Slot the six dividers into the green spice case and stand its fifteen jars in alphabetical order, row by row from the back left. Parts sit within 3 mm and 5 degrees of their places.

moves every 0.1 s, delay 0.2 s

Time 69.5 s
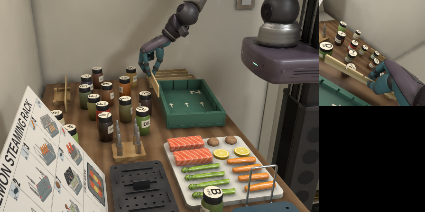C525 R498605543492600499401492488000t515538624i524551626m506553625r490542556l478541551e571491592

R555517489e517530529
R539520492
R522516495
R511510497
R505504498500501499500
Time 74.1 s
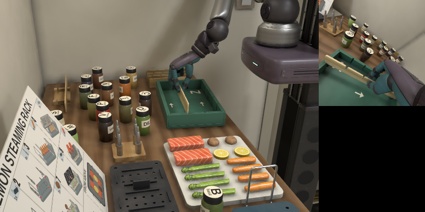C525 R519618539495600496400495495000t515538624i524551626m506553625r490542556l478541551e573510607

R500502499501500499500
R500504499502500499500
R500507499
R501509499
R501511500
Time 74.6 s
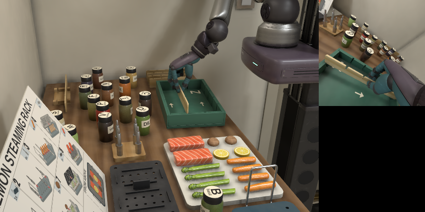C525 R519619539496600498400496495000t515538624i524551626m506553625r490542556l478541551e571511606

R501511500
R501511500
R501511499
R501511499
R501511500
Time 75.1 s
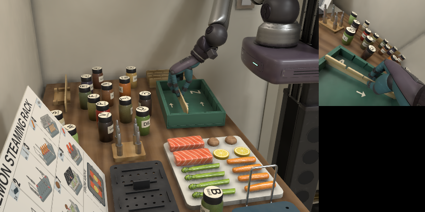C525 R519623539496600498400496495000t515538624i524551626m506553625r490542556l478541551e569516608

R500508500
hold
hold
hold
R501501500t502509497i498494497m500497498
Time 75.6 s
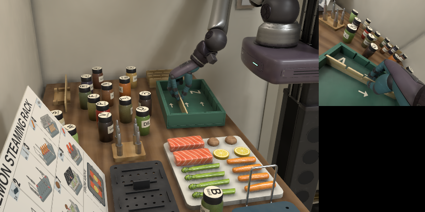C525 R519626539496600498400496495000t515538624i524551626m506553625r490542556l478541551e567520609

Rt501503499i499498499m500499499
R501500500t500499500i500501500m500501500e503503502
R501495500t500497500i500503500m500503500
R501483499t500495500i500505500m500505500
R498471500t500488500i500518501m500512501r500500503l500500503
